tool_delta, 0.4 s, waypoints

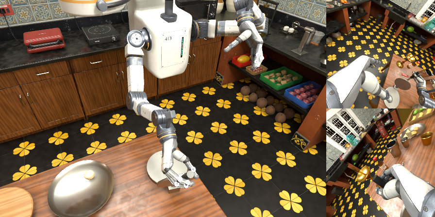R 95 586 357, 79 36 -50, -60 25 -76, 10, tips 15 34 124, 21 59 125, 4 59 126, -13 59 121, -28 62 110. L 289 366 719, -55 62 -56, -83 -32 45, 96, tips 15 12 123, 21 -106 124, 4 -106 125, -13 -107 122, -28 -104 102. Camera 867, 1 65 76, 100 -1 0

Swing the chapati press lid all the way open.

R501499499500500500501t500501500i500501500m500500500r500501501l501498499 L500500500
